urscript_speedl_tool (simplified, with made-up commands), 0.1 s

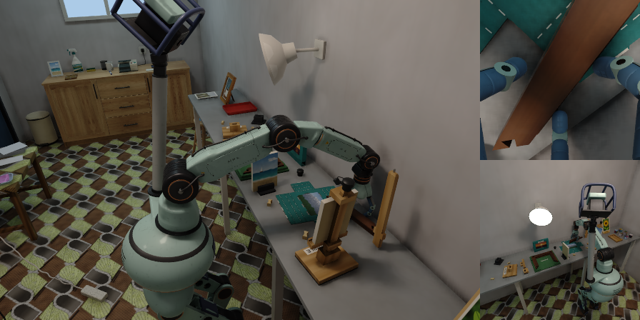R 436 829 1011, -2 100 2, 88 0 48, 71, tips 0 -43 146, 38 22 147, -37 21 147. Base. Camera 1655, -2 49 87, 100 4 0

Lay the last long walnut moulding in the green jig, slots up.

speedl(in_tool([0.000, 0.000, 0.000, 0.00, 0.00, 0.00]), a=5)
rq_move(142)
set_thumb([0.000, 0.062, 0.000])
set_index([-0.053, -0.031, 0.000])
set_middle([0.053, -0.031, 0.000])
set_base([0.000, 0.000, 0.00])
